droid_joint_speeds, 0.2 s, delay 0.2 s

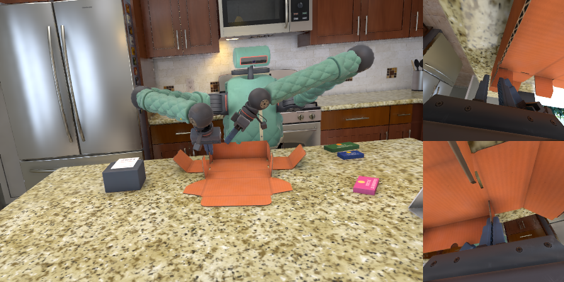R joints 106 34 -106 83 131 -108 50, 785 -177 969, -59 1 -81, -1 -100 -1, 2. L joints 119 28 -115 104 -45 39 -36, 736 -104 1001, -1 -64 -77, 100 -1 0, 20. Torso joints 515. Base. Camera 1951 -1 1307, -96 -14 -24, -12 99 -8

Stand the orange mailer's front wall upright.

[0.00, 0.00, 0.00, 0.00, 0.00, 0.00, 0.00, 1.00, -0.01, -0.02, -0.01, -0.01, 0.00, 0.00, 0.01, 1.00, 0.000, 0.000, 0.000, 0.00]
